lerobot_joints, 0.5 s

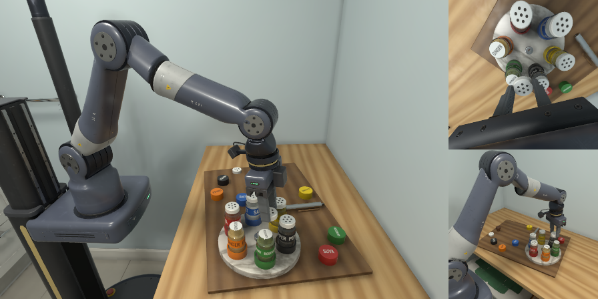R joints 16 41 70 0 63 7, 586 -147 169, 11 -3 -99, 38 93 1, 37. Torso joints 571. Base. Camera 550 -625 556, -11 90 -43, 99 9 -6
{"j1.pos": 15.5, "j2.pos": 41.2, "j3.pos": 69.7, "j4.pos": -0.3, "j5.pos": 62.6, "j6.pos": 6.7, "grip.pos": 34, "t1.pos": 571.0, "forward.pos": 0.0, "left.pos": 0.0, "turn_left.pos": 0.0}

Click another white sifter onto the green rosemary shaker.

{"j1.pos": 18.4, "j2.pos": 42.7, "j3.pos": 72.0, "j4.pos": -0.4, "j5.pos": 58.6, "j6.pos": 3.8, "grip.pos": 22, "t1.pos": 571.1, "forward.pos": -0.1, "left.pos": -0.1, "turn_left.pos": 0.0}
